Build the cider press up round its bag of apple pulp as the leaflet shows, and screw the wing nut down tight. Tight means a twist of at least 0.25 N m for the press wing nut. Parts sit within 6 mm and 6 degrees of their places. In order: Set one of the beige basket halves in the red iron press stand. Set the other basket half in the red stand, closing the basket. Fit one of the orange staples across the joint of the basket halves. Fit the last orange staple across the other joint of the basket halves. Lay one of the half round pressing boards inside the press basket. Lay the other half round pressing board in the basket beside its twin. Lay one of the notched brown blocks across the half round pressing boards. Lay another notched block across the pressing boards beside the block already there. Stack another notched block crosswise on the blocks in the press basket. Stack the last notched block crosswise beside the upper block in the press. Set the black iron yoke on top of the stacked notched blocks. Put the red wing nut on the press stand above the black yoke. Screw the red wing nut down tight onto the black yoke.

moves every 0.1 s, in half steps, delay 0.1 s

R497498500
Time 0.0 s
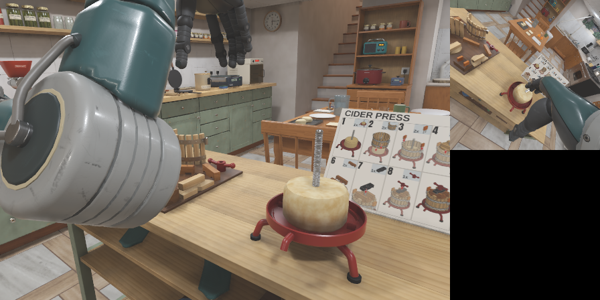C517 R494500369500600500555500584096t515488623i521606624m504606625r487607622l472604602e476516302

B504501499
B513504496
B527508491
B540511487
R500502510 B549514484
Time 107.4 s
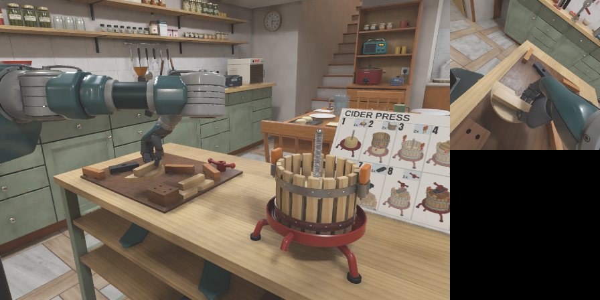C517 R438578486498598482417508555019t516529624i521563625m504563625r488562621l473561609e488516407

R537462397498532501500
R537462397498532501500
R537462397498532501500
R537460397498530501500
R539462398498530501500
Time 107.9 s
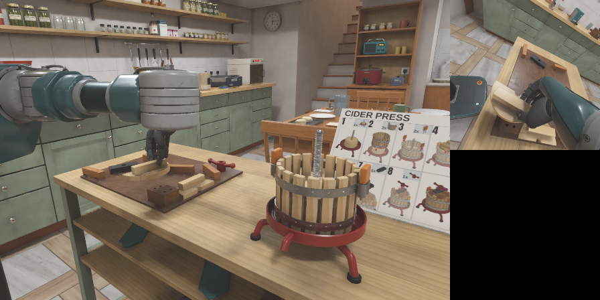C517 R448568459491598483436507576019t516529624i521563625m504563625r488562622l473561609e475514369

R545462403498532501500
R549462408498532501500
R555462413498532501500
R559462418498532501500e427542450
R565462423498530501500
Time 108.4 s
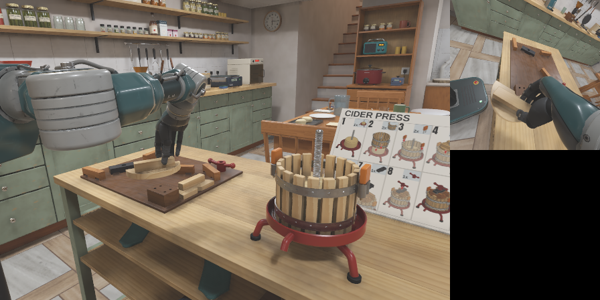C517 R460559434486598486460507591019t516529624i521563625m504563625r488562622l473561609e450513344

R569462428498530501500
R573460435498532501500
R577462439498532501500
R583462445498532501500
R587462449500532500500
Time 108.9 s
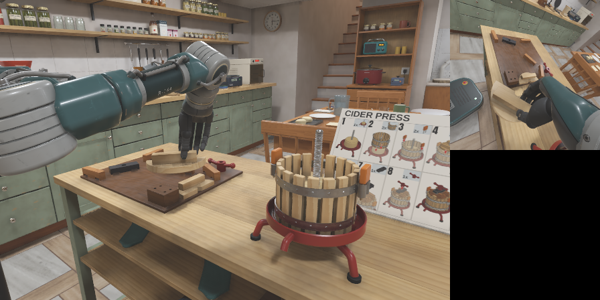C517 R478549416482598491487507599019t516529624i521563625m504563625r488562622l473561609e439516337

R592460456500532500500
R594462459498532501500
R599462465498532501500
R602462469500530500500
R603460470500530500500
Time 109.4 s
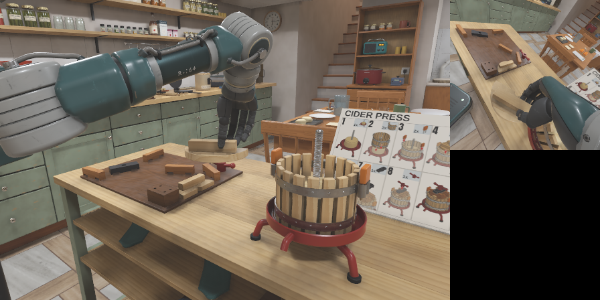C517 R502539404479598497516506599019t516529624i521563625m504563625r488562622l473561609e443511340

R606460471499532498500t500515496i499490497m500495498r500497499
R606462471499534498500
R604462472500532500500
R598468474500530500500
R589480478499526498500
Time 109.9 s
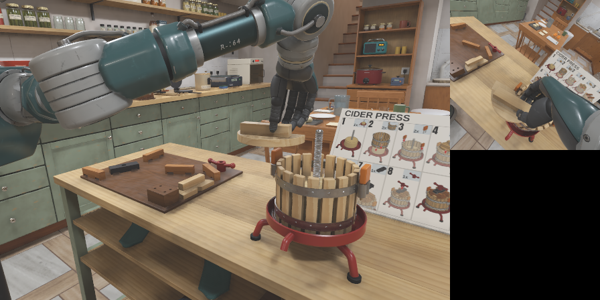C517 R529530395478597504543506590019t516529624i521563625m504563625r487562621l473561609e456505349

R570502483499522498500
R549522488499516498500
R528540494499510498500
R512550499
R502544503
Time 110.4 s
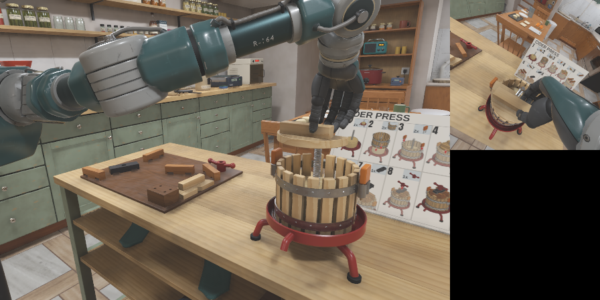C517 R546532390479597508558506581019t516529624i521563625m504563625r487562621l473561609e465504357

R500530503
R497514502
hold
R497498502
Rt499515496
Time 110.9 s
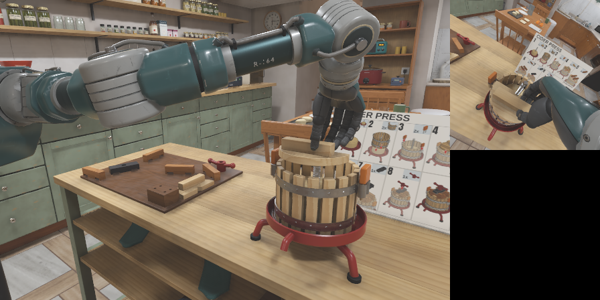C517 R547539390479598508558506581019t516529624i521563625m504563625r487562621l473561609e464507356

hold
R502502506
R504504509501500502500
R509510516503500500500
R513516518504500499500
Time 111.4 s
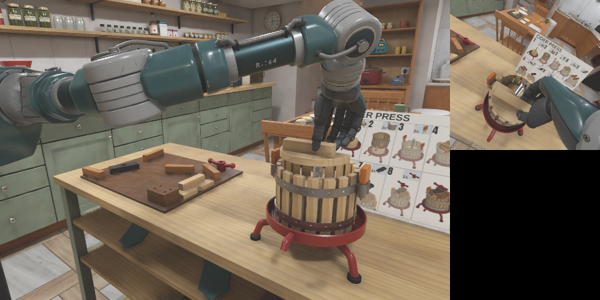C517 R548540391479597508558506581019t515528624i521563625m504563625r487562621l473561609e465507357

R511522514
R504526509
R498532504
R496534501
R497534500
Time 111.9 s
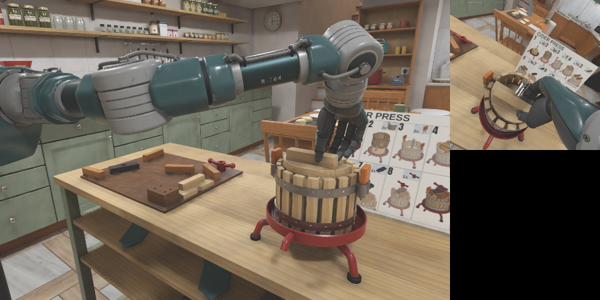C517 R550547393479597510558504581019t515528624i521563625m504563625r487562621l473561609e467511359

R497534500
R497530502
R497528502501500502500
R497524502
R498520501500500500500
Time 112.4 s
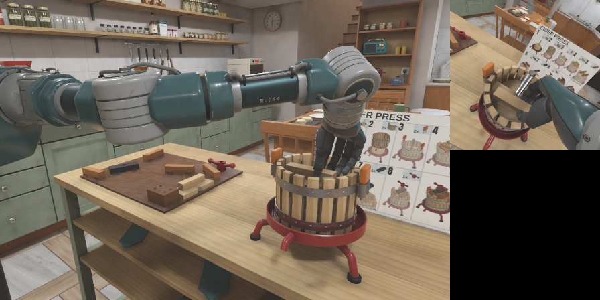C517 R550555393479597510558504581019t515528624i521563625m504563625r487562621l473561609e466514358

R498512501
R498508501
hold
Rm500495498r501498500l497499500
R498500501
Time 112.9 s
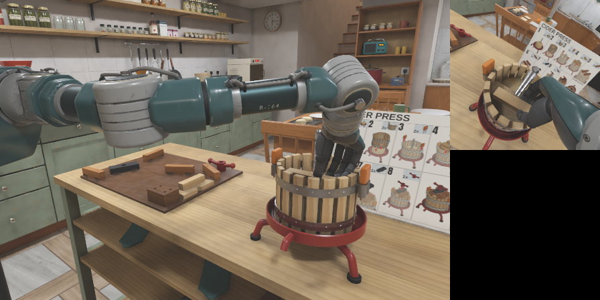C517 R550558393479597510558504582019t515528624i521563625m504562625r487562621l475561609e466515358

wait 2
Rt499512497i500493498m500497499
Rt500504499i500497499m500499499r500499500l499500500
R500500503t500499500i500501500m500501500r500501500l500501500
Rt500499500i500501500m500501500r500502500l500502500
Rt500499500i500502500m500502500r500502500l499503500
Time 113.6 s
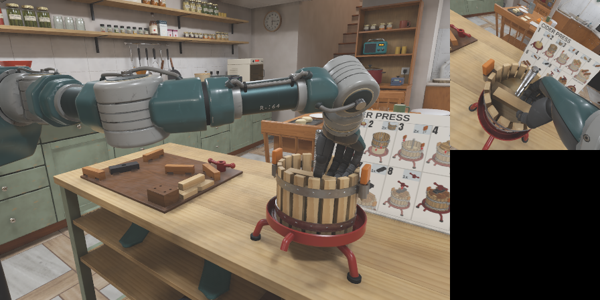C517 R550558393479597510558504581022t516527624i521564625m504563625r488562622l474561609e467515358

R497500502t500499500i500502500m500502500r500502500
hold
Rr500501500l499501500
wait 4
R498494504
R498476504
R497450502
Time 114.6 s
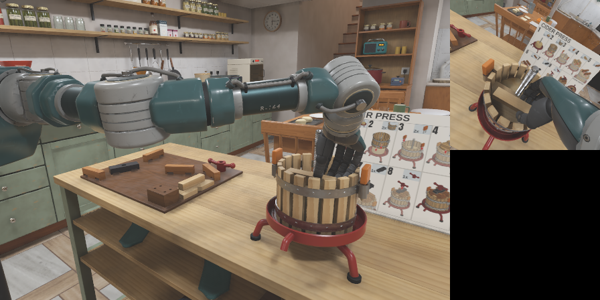C517 R550558394479597510558504581025t516525624i521566625m504565625r488565622l473564609e467515358

R497418502
R497394502t500501500i500501500m500501500r500503500l500505500
R495386506500498500500m500502500l500506500
R492390506
R488406514499494498500e514458529
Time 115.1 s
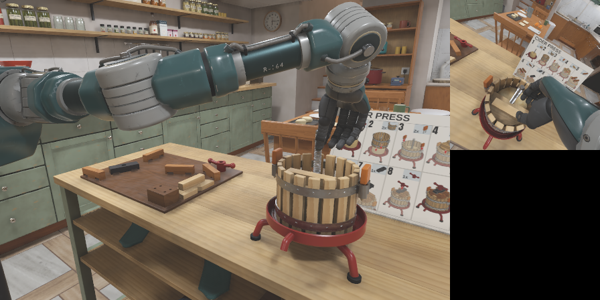C517 R550537394479597510558504582026t516526624i521567625m504566625r488567622l473568609e469508361

R480424520499490498500e506462521
R470444530499486496500l499500500
R464462535499482496500t499497500i500503500m500503500r500503500l499503500
R455484544501478494500t499494500i500506500m500506500r500506500l500506500
R450504553500474493500
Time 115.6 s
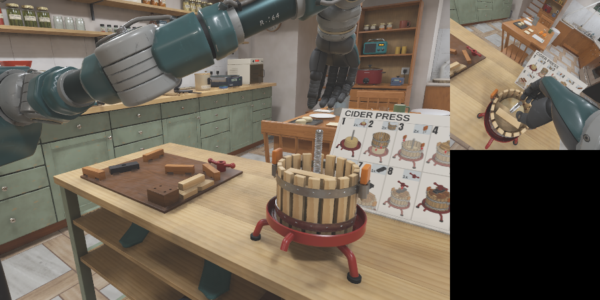C517 R545519399481598507550503587027t515526624i521568625m504568625r488569622l472570609e469500363

R442524559498470491500t500497500l500503500
R435540567498466491500
R430552570501464492500
R428560574503464490500
R427562575503462490500e489522486
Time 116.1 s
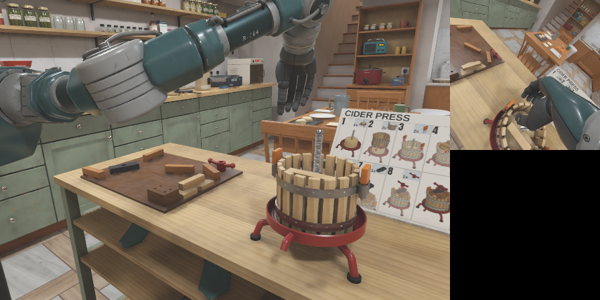C517 R530526414487599502524501597038t515521624i521573625m504573625r488574622l473576609e464506356

R427562575503462490500e493520490
R425562574503462490500
R428562574506462491500
R428562574506462491500
R428560574506462491500
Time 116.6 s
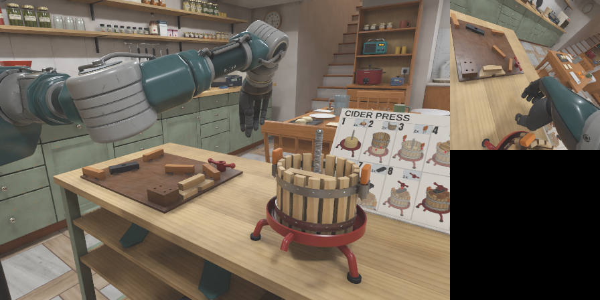C517 R512542433496600502491498600038t515521624i521573625m504573625r488574622l473576609e462512353

R427560573506462491500
R427562573507464492500
R427562573508464494500
R429560571510462493500
R429560571510462493500
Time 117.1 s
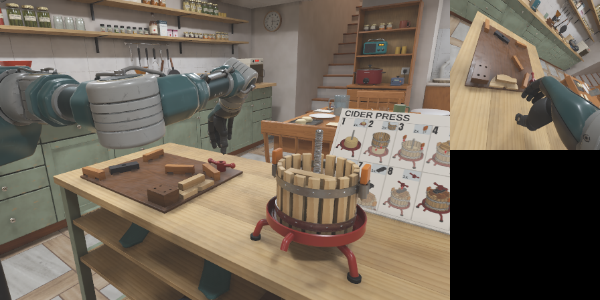C517 R494558451502600506458495591038t515521624i521573625m504573625r488574622l473576609e466515357

R429560571508462494500
R429560571508464494500
R430560570510464493500
R436558561509468496500
R447552550508474497500
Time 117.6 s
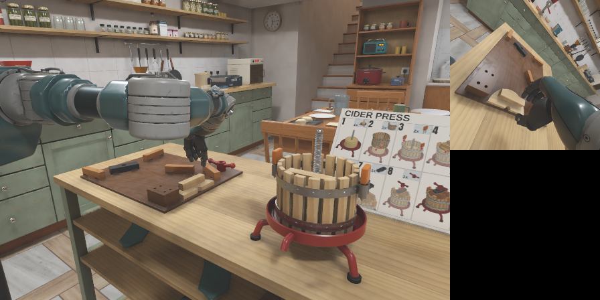C517 R476574470505599515430492571038t515521624i521573625m504573625r488574622l473576609e475517369

R467540530506484498500
R482526513504492499500
R494512502
hold
hold
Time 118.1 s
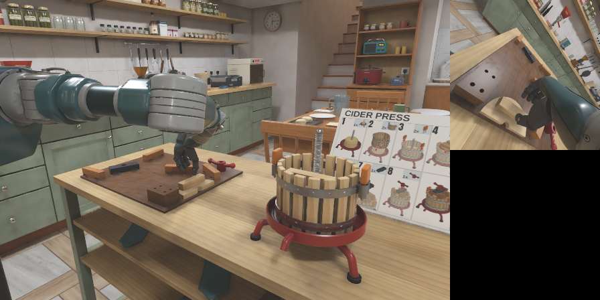C517 R469583478503598520421490561038t515521624i521573625m504573625r488574622l473576609e480517377

hold
R499508498
R498520497t500502500i500498500m500498500r500498499l500498500
R498532497499500498500t500505499m501500500
R498536497t500501500i500499500m500499500
R498532497
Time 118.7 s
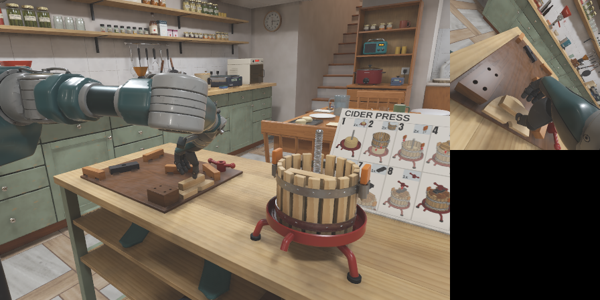C517 R469587477504598520421491561034t515522624i521571625m504572625r488572621l473574609e480517378

R499522498t500501500i500498500m500498500r500498500l500497500
Rt500504500i500495500m500496500r500496500l500495500
Rm500496500l500495500
R497498500t500504500i500495500m500496500r499496500l500495500
Rt500504500i500495500m500496500r499496500l500495500
